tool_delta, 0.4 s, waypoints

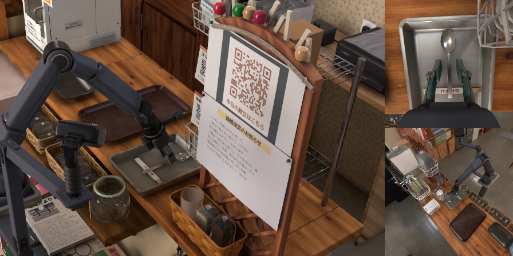R -2 1183 1485, 35 90 25, 59 0 -81, 32. Camera 1224, 4 58 81, 100 -6 0

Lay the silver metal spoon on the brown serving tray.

R495499513500500500468
